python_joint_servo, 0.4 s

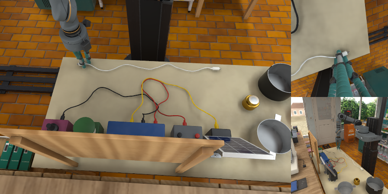R joints 83 -76 59 118 -48 4 7, 388 -210 17, 0 -4 -100, 53 -85 4, 19. Torso joints 870. Base. Camera 866 170 776, -43 -9 -90, -20 98 0
arm.servo_j([1.455, -1.320, 1.036, 2.058, -0.841, 0.063, 0.116])
arm.gripper.move(0.019)
torso.move(0.870)
base.move(0.000, 0.000, 0.000)

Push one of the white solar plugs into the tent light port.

arm.servo_j([1.105, -0.958, 0.847, 2.244, -0.890, 0.055, -0.054])
arm.gripper.move(0.000)
